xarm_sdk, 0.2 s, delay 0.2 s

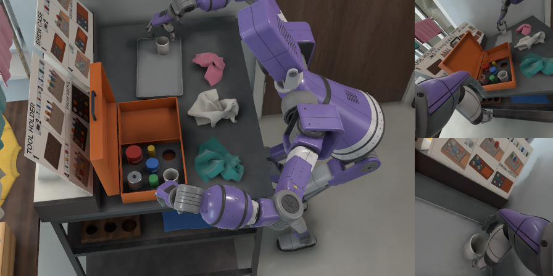R 523 -461 863, 0 0 -100, 94 -34 0, 65, tips 15 6 124, 24 87 125, 7 87 125, -10 41 66. L 538 374 982, 0 0 -100, -50 87 0, 32, tips 15 -23 124, 21 -70 126, 4 -70 125, -12 -70 122. Base. Camera 523 1233 2507, -6 -58 -81, -99 12 -2
right.set_servo_cartesian([522.6, -460.7, 863.0, -179.8, -0.2, 70.2])
right.set_gripper_position(578)
right.move_thumb(14.9, 6.3, 124.2)
right.move_index(23.9, 86.6, 125.4)
right.move_middle(6.5, 86.7, 125.5)
right.move_ring(-10.0, 40.5, 65.7)
left.set_servo_cartesian([537.9, 373.5, 982.1, 179.7, -0.1, -150.0])
left.set_gripper_position(280)
left.move_thumb(15.3, -23.4, 124.3)
left.move_index(21.3, -70.0, 125.8)
left.move_middle(3.8, -70.0, 125.3)
left.move_ring(-12.1, -70.3, 121.7)
base.move(0.0, 0.0, 0.0)

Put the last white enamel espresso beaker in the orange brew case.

right.set_servo_cartesian([522.8, -460.6, 844.3, -180.0, -0.1, 70.2])
right.set_gripper_position(580)
right.move_thumb(15.0, 6.7, 124.9)
right.move_index(23.9, 86.5, 125.4)
right.move_middle(6.5, 86.6, 125.5)
right.move_ring(-10.0, 40.5, 65.8)
left.set_servo_cartesian([537.9, 373.4, 982.1, 179.7, -0.1, -150.0])
left.set_gripper_position(279)
left.move_thumb(15.2, -23.6, 124.3)
left.move_middle(3.8, -69.8, 124.9)
left.move_ring(-12.5, -71.0, 121.7)
base.move(0.1, 0.0, 0.0)
